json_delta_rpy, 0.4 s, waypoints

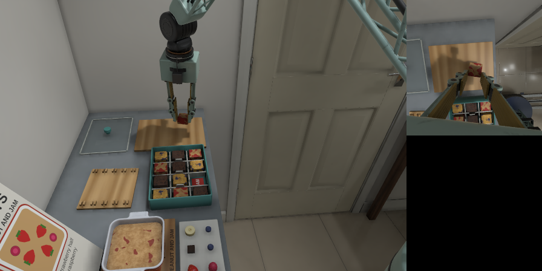R 529 -725 107, 0 -9 -100, -98 21 -2, 42. Camera 534 184 677, -7 -80 -59, -100 9 0

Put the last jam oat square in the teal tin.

{"arm": {"position": {"x": -5.3, "y": 80.0, "z": -1.3}, "rotation": {"roll": 0.9, "pitch": 2.1, "yaw": -26.0}, "grip": 0.23}}
